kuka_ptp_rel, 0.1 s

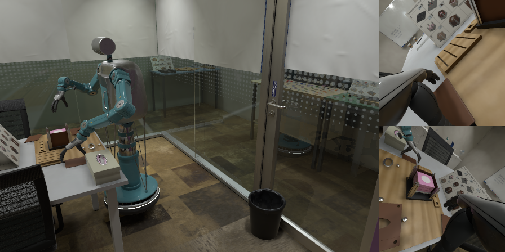R joints 21 50 -11 125 -115 80 172, 420 -249 952, 0 0 -100, 71 71 0, 96, tips 15 -20 119, 21 113 120, 4 113 121. L joints 27 66 -60 111 16 -45 65, 424 333 774, 1 2 -100, -100 4 -1, 96, tips 16 21 118, 22 -116 118, 4 -116 120. Torso joints 323. Base. Camera 530 2005 1517, -45 -82 -34, -87 49 -2

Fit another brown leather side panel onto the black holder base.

R: GRIP(95.8)
L: PTP_REL {A1 -0.27, A2 -0.63, A3 -0.10, A4 -0.62, A5 -0.84, A6 -0.02, A7 0.10}
